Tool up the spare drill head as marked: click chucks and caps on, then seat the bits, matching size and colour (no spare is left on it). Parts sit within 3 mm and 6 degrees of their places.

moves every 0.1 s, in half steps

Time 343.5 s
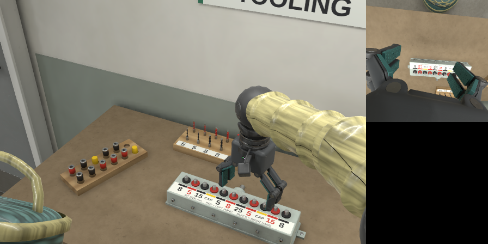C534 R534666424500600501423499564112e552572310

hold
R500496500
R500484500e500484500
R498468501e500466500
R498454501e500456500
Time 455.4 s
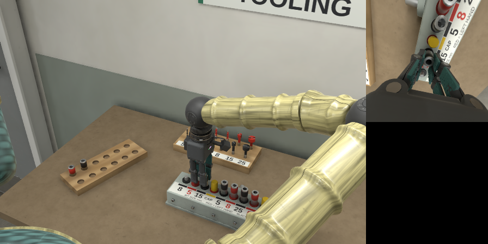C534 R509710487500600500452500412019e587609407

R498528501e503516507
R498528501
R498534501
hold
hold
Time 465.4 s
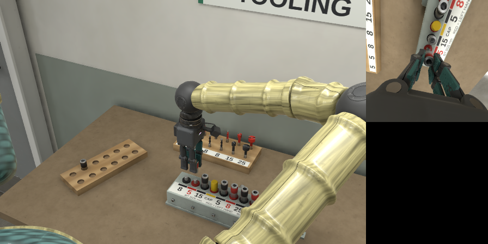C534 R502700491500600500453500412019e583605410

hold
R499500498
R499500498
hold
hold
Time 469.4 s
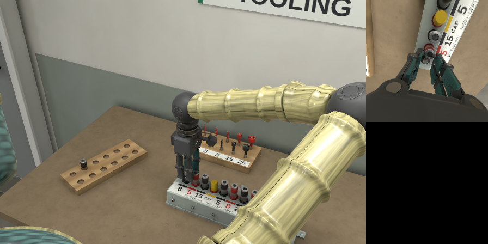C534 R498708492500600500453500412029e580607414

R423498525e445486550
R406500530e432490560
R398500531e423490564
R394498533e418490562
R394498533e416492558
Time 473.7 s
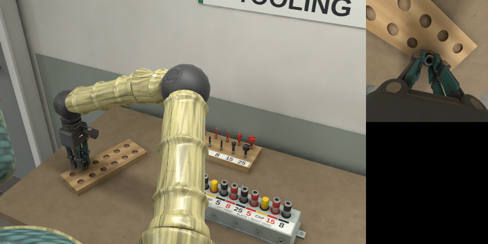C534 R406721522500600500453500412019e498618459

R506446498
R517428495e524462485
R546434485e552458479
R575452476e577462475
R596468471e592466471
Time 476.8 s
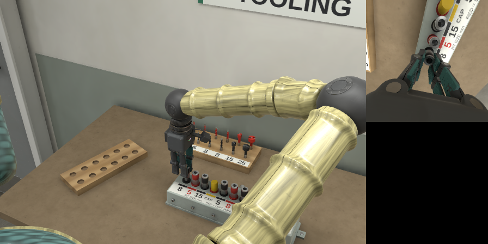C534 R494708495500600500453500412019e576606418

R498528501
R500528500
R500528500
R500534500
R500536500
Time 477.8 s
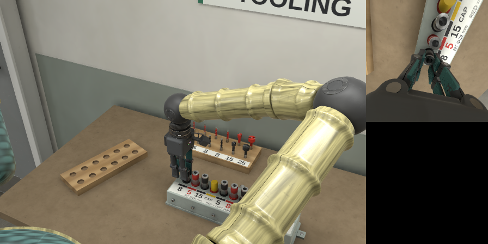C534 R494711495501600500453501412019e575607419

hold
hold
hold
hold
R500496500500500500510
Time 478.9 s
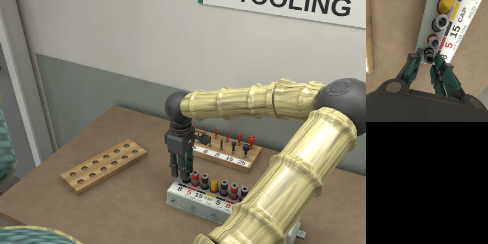C534 R494708495500600500453500412029e576607419

R500446500
R502428506500498500489e505480482
R511434521500490500500
R526452539498482501500
R538482558498472501500
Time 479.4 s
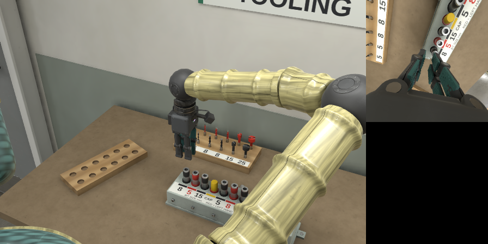C534 R498693501499600500462500408018e577603415

R546504571500464500500e495524519
R549514577500462500500e493530525
R551514578500462500500e490530526
R551514578502462499500e488528527
R551514576502462499500e486528528
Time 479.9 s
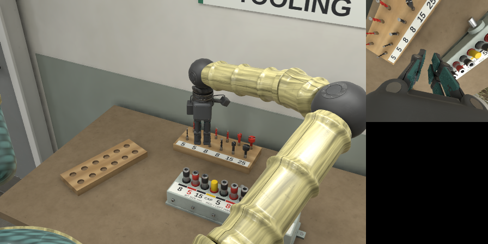C534 R512697521499600499496499400018e575610422

R551514576502462499500e481528532
R549518577502462499500e479530533
R543522569502466499500e479530531
R534530553502474499500e482530528
R520530531502484499500e490524517
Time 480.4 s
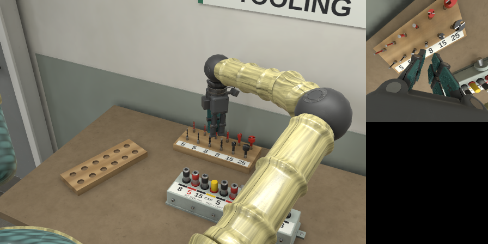C534 R524703539499600499525499403018e570618430

R507526512
R502516504504498498500
R498508501
R497502499
hold
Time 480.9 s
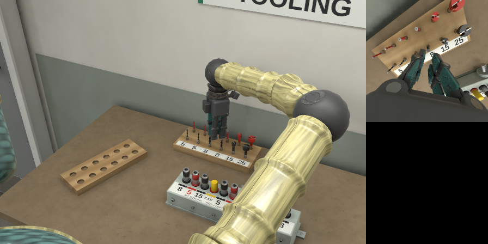C534 R524706540500600500527500404018e569620431

R499500498
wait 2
R501506502
R502516506
R502530504
R499538503
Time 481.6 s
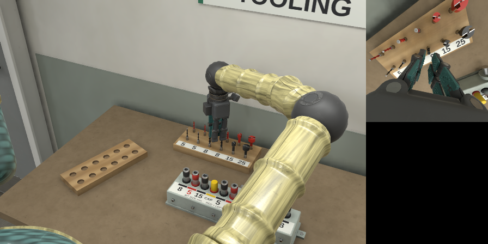C534 R525710540500600500527500404018e569622432

R498532501
R499522498
R499512498
R497508499
hold
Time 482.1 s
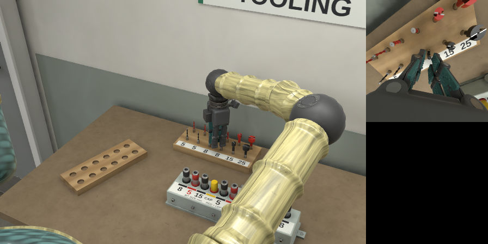C534 R525716540500600500527500404018e568624433

hold
R499498498500500500482
hold
hold
R498498501
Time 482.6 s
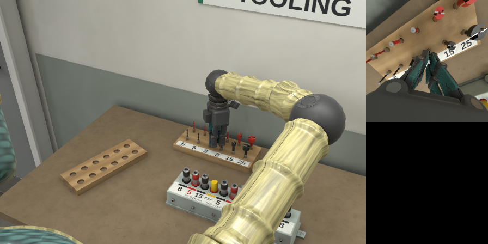C534 R525716540500600500527500404006e569624433

hold
hold
hold
R499488498e504502498
R499474498e503494497
R499450498e503482492
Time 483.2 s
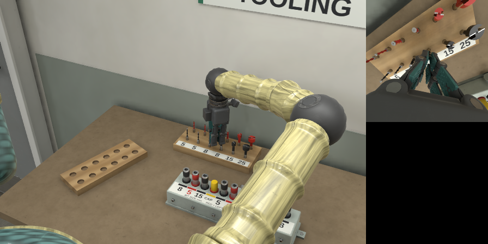C534 R525714540500600500527500404006e569624433

R502432495e505474487
R510426474499506498500e520468472
R522432451499514498500
R533450427500520500500
R540470413498522501500
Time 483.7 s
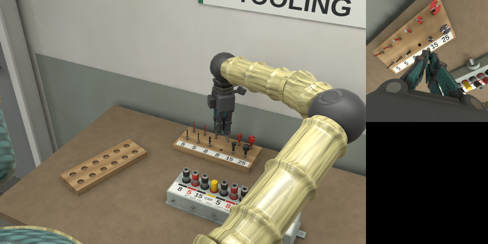C534 R529697531500600501518501402006e577615422

R544478407498524501500e571496419
R545480404498526501500e572504414
R543480403498526501500e567508414
R543478403498526501500e562508412
R543480403497526499500e559516411
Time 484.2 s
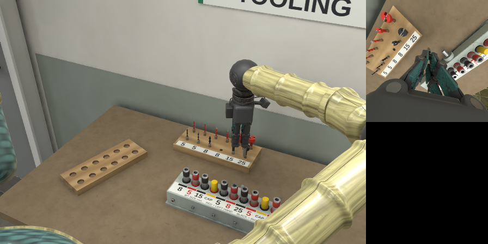C534 R541691506500600501495501400006e596616399

R544478405497524499500e558530412
R544480405497524499500
R544480405498526501500
R544480405498526501500
R544480405497526499500
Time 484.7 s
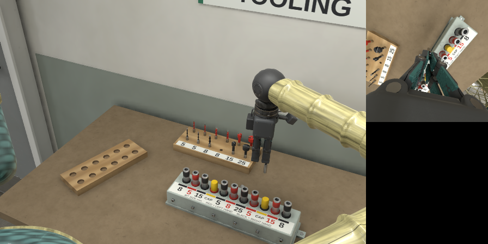C534 R552686483499600501475501403006e610627373

R543480407497524499500
R540482411497524499500
R534494424497520499500
R525508443497516499500
R514518468
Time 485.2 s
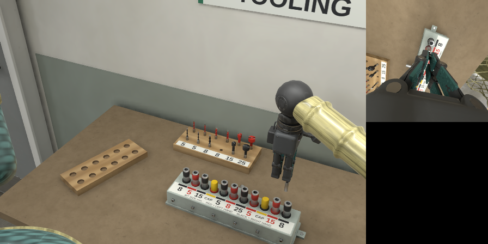C534 R563683459499600501454500411006e618647353

R505520487
R498516496
R497508499500502500500
hold
hold
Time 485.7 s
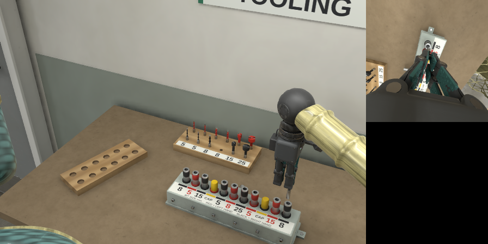C534 R564687457499600500452500412006e618650352

hold
hold
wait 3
R503506501
R504514500
R503522501
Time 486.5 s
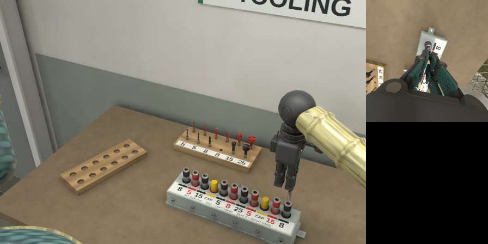C534 R565689457499600500452500412006e618651351

R500526500
R497528499
R497526499
R498528501
R498534501
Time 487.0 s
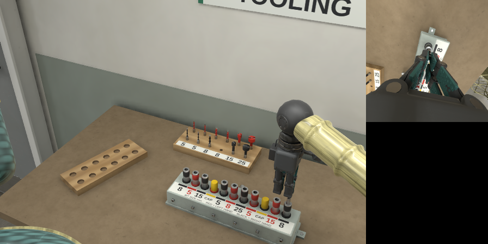C534 R565696457500600500452500412006e618652351

R500532500
R499526498
hold
hold
R500512500
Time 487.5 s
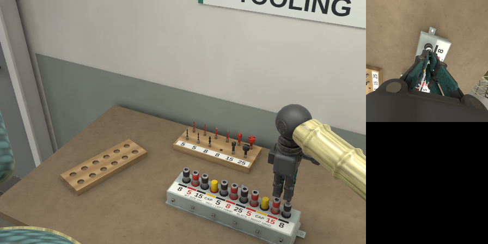C534 R565698457501600500452500412006e618653351

R500506500
hold
hold
R498506501500500500512
hold
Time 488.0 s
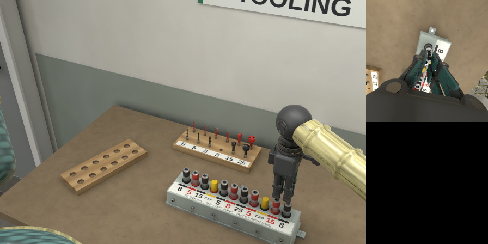C534 R565699457500600500452500412019e618653351

hold
R499496498
R499490498
R498482501
R499464503
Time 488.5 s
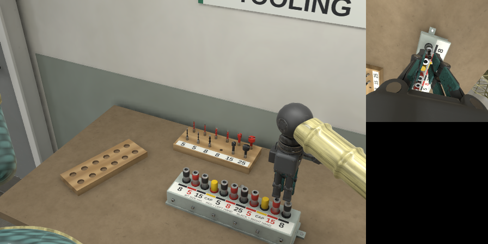C534 R565696457500600500452500412018e618653350

R498442505
R494440520500500500506
R486456543
R480482570
R476504591e473416579
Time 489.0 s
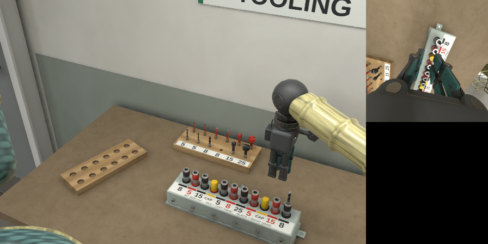C534 R562686469500600500453500412024e616639359

R473516599
R472522602
R475520603
R475520603e451452593
R473520603e449464592
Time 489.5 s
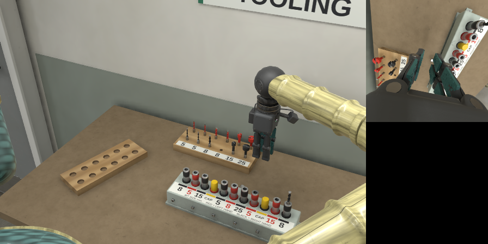C534 R555691496500600499453499412024e604621385

R474522601e444472592
R475520603e441480591
R473518603e439488590
R473520603e436496589
R475520603e432502589
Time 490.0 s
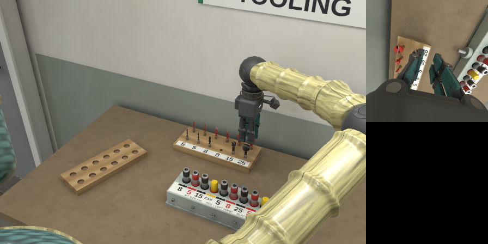C534 R548697524500600499453499412024e588616410

R475520603e430510585
R474520601e427518584
R475524594e430526579
R481532576
R487534551
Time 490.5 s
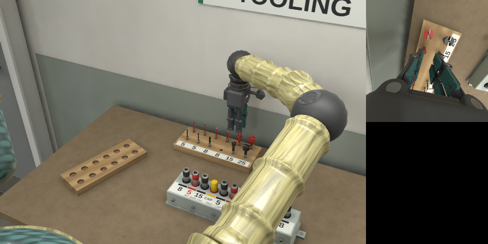C534 R542704548500600499453499412024e569621432

R495530524
R501520506
R502512499
hold
hold
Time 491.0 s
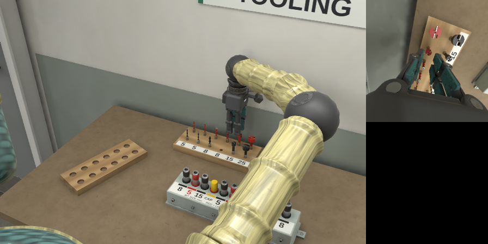C534 R542708550500600500453500412024e566623435

hold
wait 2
R498506501
R498514501
R500524500
R500528500
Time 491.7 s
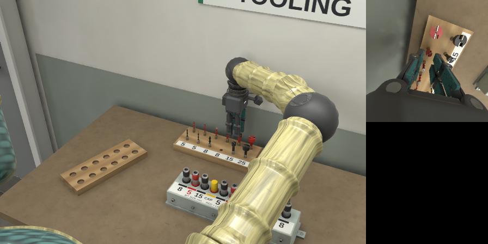C534 R542711550500600500453500412024e566625435

R497526499
R497518499
R497510499
R499506498
hold
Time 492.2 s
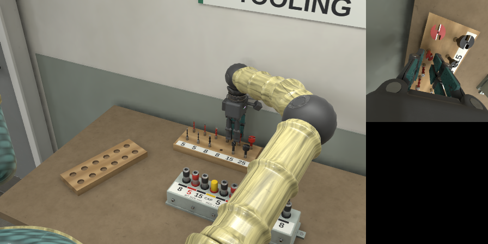C534 R542716550500600500453500412024e565626436

hold
R498498501500500500475
hold
hold
hold
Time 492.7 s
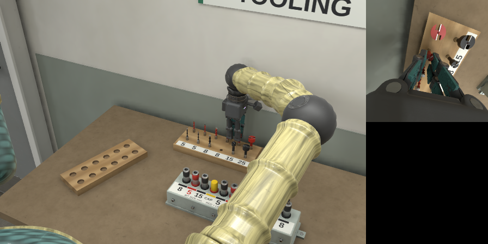C534 R542716550500600500453500412013e565626436

hold
hold
R499488498
R499472498
R499446498e504484494
R498428496e504476489
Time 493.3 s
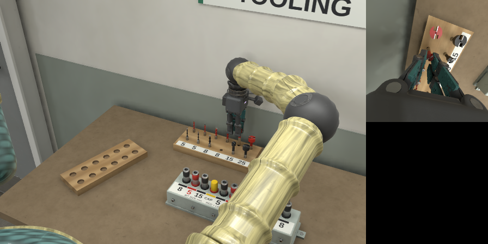C534 R542710550500600500453500412013e566624435

R502414488e509462481
R505414472e521458469
R509434440e547462447
R513460414e565470428
R517478399e573480418
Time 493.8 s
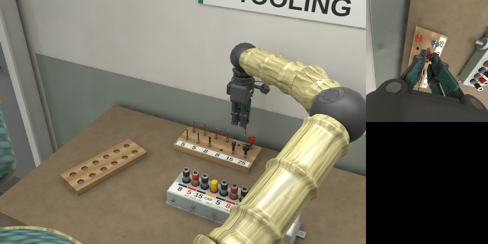C534 R544692536500600501453501412013e576614423

R517484394e573488416
R516484392e572496414
R516484392e567504414
R518484392e564510411
R519486394e561518410
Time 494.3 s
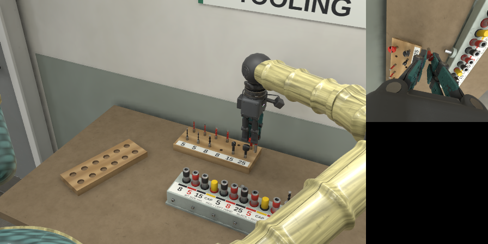C534 R550687507500600501453501412013e595614399

R517484394e558526412
R516486392e555536411
R516484392e552544410
R517484394e549554411
R517484394
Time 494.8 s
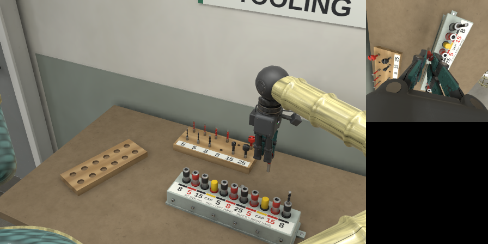C534 R555683479500600501453501412013e610625374

R517488399
R514498413
R511510434
R506520463
R500524485
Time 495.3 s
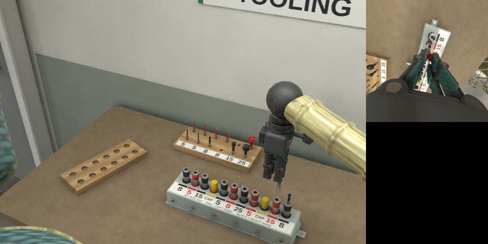C534 R558685462500600500453500412013e617641358

R498518494
R497508499
hold
hold
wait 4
R499506498
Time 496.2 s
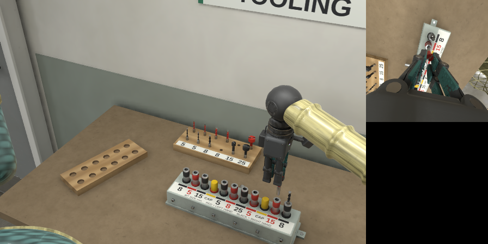C534 R558687461500600500452500412013e617642357

R499514498
R497522499
R497526499
R497528499
R499526498
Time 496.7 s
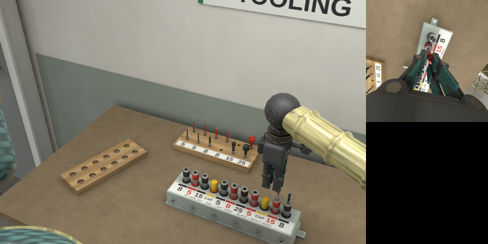C534 R558693461500600500452500412013e617644357

R500528500
R498534501
R500532500
R500524500
R499518498
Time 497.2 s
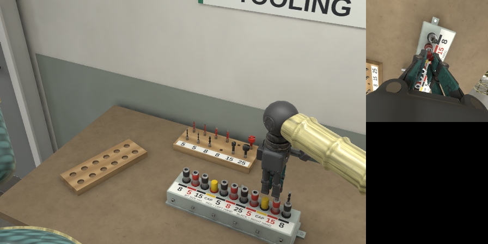C534 R558698461501600500453500412013e617644357

R500516500
R500512500
R500506500
hold
hold
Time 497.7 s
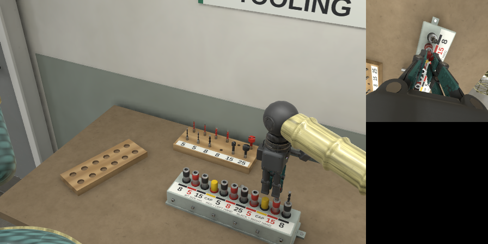C534 R558698461501600500453500412013e617645357

R500506500501500502512
hold
hold
hold
R497490499
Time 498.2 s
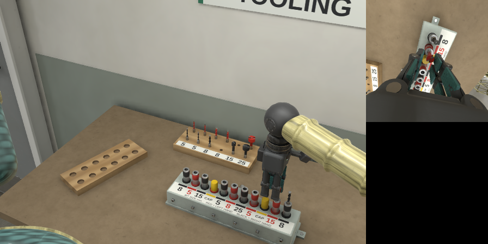C534 R558699461500600500453500412025e617645357

R497478499
R498458501
R498434501
R491428515500500500491
R479442537
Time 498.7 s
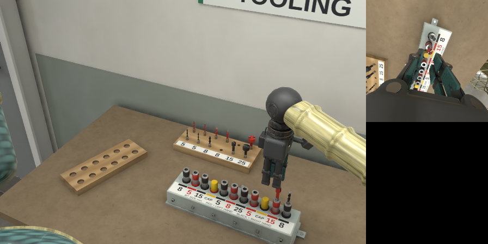C534 R558688462499600500452500412025e617641358

R466470563e475424563
R455498583e462418584
R450514596e453420597
R449518599e446428597
R448518601e443442599
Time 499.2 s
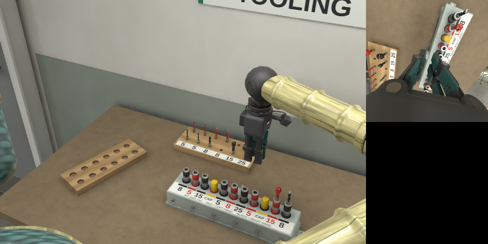C534 R546685484500600499453499412016e606619381

R449520599502500499500e440456598
R449520599e436466598
R448520601e432474595
R448520601e430484594
R450518600e430492589
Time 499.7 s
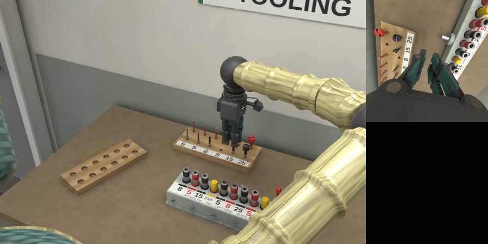C534 R532690511500600499453499412016e588610407

R450518600e426498587
R450520600e424506586
R448520601e420512583
R448520601e415518581
R450518600e414526577
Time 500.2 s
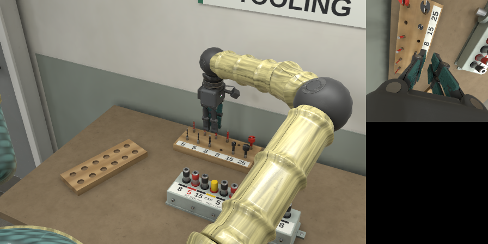C534 R519696538500600499453499412016e566612431

R450518600e409532577
R450518600e402538575
R448520601e394546572
R454524594e396552563
R461528580
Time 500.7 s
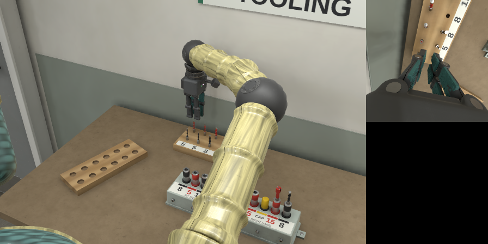C534 R505701565499600499453499412016e538624451

R474532555
R488532527
R500522509
R503510501
R502504499
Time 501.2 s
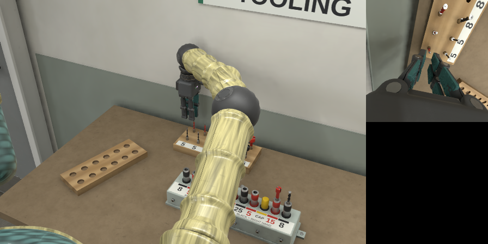C534 R502708573500600499453499412016e528631457

R500502500
hold
hold
hold
hold
R499504498
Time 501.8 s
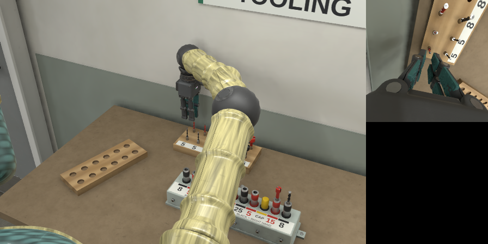C534 R502708573500600500453500412016e528631457

R498512496
R498524496
R499532498
R499528498
R499520498
